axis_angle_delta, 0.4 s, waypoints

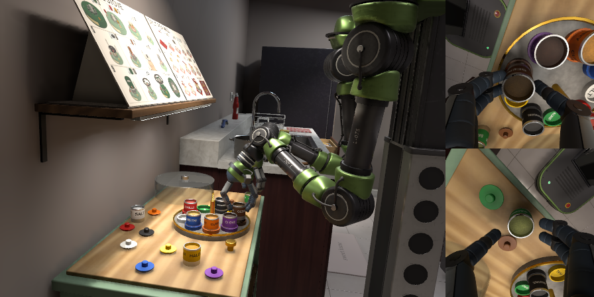R 380 -246 84, 0 0 -100, -75 66 0, 56, tips 0 -37 145, 12 36 146, -12 36 147. L 400 -4 87, 0 0 -100, 95 32 0, 38, tips 0 27 145, 12 -28 147, -12 -28 146. Base. Camera 294 1088 477, 15 -97 -18, -99 -16 5

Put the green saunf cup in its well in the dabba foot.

right position: 0.0 0.0 -3.0; rotation: -0.30 -0.89 0.34 0.1; gripper: 4.3; thumb: 0.0 0.8 0.0; index: 0.0 -0.8 0.0; middle: 0.0 -0.8 0.0
left position: 0.0 0.0 -1.7; gripper: 2.4; thumb: 0.0 -1.1 -0.3; index: 0.0 0.8 -0.2; middle: 0.0 0.8 -0.2
base: 0.0 0.0 0.0
